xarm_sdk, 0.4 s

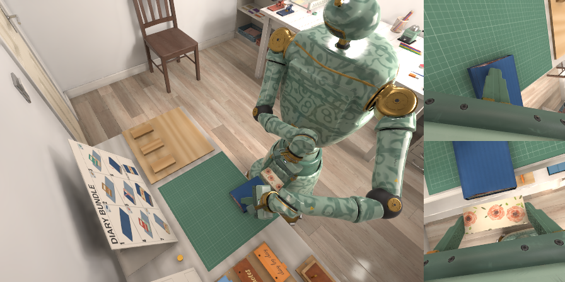R 402 115 28, 47 -3 -88, -7 -100 0, 100. L 565 124 38, 20 -60 -78, -50 -75 44, 0. Base. Camera 879 345 870, -36 -50 -79, -81 58 0
right.set_servo_cartesian([401.7, 114.8, 27.6, -180.0, -27.9, -3.8])
right.set_gripper_position(776)
left.set_servo_cartesian([565.1, 123.7, 37.8, 150.3, -26.2, -19.4])
left.set_gripper_position(0)
base.move(0.0, 0.0, 0.0)

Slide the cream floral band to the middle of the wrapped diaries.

right.set_servo_cartesian([421.3, 113.8, 27.9, -180.0, -27.3, -3.7])
right.set_gripper_position(699)
left.set_servo_cartesian([565.1, 124.1, 35.0, 150.4, -26.1, -19.5])
